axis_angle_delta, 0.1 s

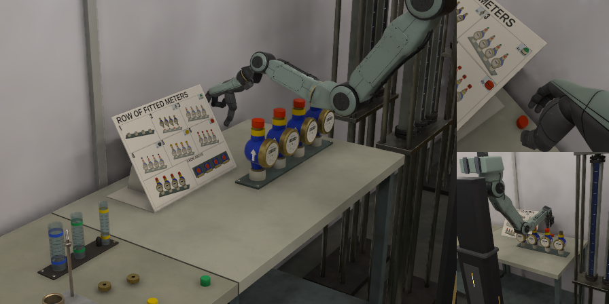R 794 6 121, 14 5 -99, 95 27 15, 51, tips 19 21 148, 31 91 150, 8 92 150, -13 48 79. Base. Camera -606 1950 941, 53 -76 -37, -82 -57 0

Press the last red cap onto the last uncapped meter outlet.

position: 3.0 -0.1 -2.3; rotation: 0.10 -0.77 0.63 2.9; gripper: 5.1; thumb: 0.0 0.0 0.0; middle: 0.0 0.0 0.0; ring: 0.0 0.0 0.0
base: 0.0 0.0 0.0
